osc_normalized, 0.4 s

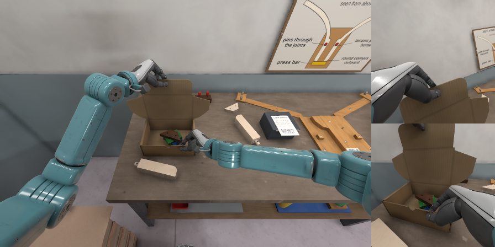R 493 13 852, 4 68 -73, 100 -5 0, 0, tips 15 40 124, 16 53 125, 6 44 67. L 627 74 1062, 39 -57 -72, -88 0 -47, 0, tips 16 -39 124, 17 -51 125, 6 -44 69. Base. Head 0 48. Camera 140 0 1382, 67 0 -74, 0 -100 0

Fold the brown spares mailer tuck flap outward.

[0.000, 0.000, 0.000, 0.000, 0.000, 0.000, 1.00, 0.000, 0.000, 0.000, 0.000, 0.000, 0.000, 0.000, 0.000, -0.009, -0.057, 0.001, -0.061, 0.003, -0.426, -0.001, 1.00, -0.002, 0.007, 0.002, 0.000, 0.000, 0.000, 0.000, -0.001, -0.020, 0.000, 0.000, 0.000, 0.000, 0.000]
